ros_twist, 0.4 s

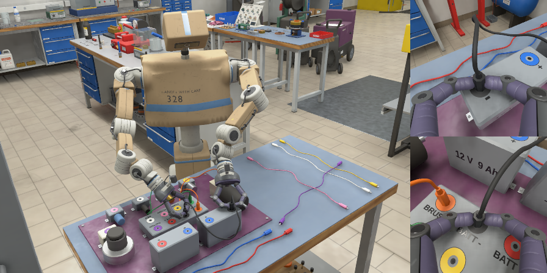R 606 -56 49, 41 66 -63, 86 -50 4, 9, tips 0 -13 129, 0 13 130. L 671 101 103, 87 1 -50, 0 -100 -1, 9, tips 0 14 130, 0 -12 130. Base. Camera 1714 -69 906, -89 7 -44, 10 99 -4

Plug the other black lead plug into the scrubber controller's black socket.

right_twist: {linear: {x: 0.002, y: 0.000, z: 0.006}, angular: {x: 0.00, y: 0.00, z: 0.00}}
right_gripper: {position: 0.000}
right_thumb: {thumb_x: 0.000, thumb_y: -0.024, thumb_z: 0.023}
right_index: {index_x: 0.000, index_y: 0.031, index_z: 0.036}
left_twist: {linear: {x: 0.002, y: 0.000, z: 0.004}, angular: {x: 0.00, y: 0.00, z: 0.00}}
left_gripper: {position: 0.000}
left_thumb: {thumb_x: 0.000, thumb_y: 0.043, thumb_z: 0.034}
left_index: {index_x: 0.000, index_y: -0.061, index_z: 0.064}
cmd_vel: {linear: {x: 0.000, y: 0.000}, angular: {z: 0.000}}
